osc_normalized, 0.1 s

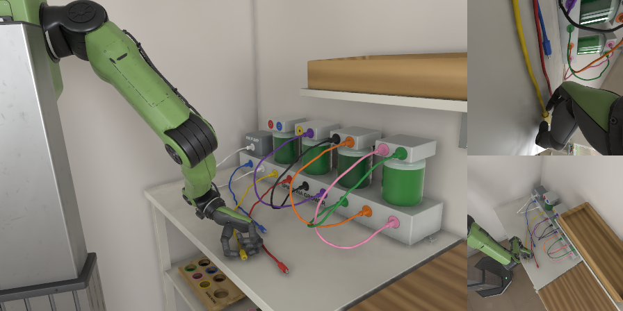R -17 -472 2, -74 5 -67, -6 -100 0, 13, tips 17 27 106, 17 67 108, 6 44 74, -10 41 66. Base. Camera -797 -334 508, 95 -16 -28, -18 -98 -6

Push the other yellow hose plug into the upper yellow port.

[0.000, 0.000, 0.000, 0.000, 0.000, 0.000, 0.87, 0.000, 0.000, 0.000, 0.000, 0.000, 0.000, 0.000, 0.000, 0.000, 0.000, 0.000, 0.000, 0.000, 0.000, 0.000]
